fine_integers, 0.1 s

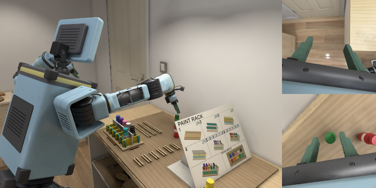R 713 -309 146, 27 -29 -92, -71 -70 1, 46. L 414 395 339, 57 0 -82, -41 -86 -29, 70. Base. Camera -354 -932 651, 71 63 -30, 66 -75 -1
71307,-30940,14645,26955,-11256,5552,4645,41409,39548,33887,-27542,7443,-8674,7015,0,0,0

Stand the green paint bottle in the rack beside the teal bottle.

71279,-30886,13591,26916,-11250,5726,4645,41403,39575,33856,-27544,7441,-8672,7014,-1,1,0
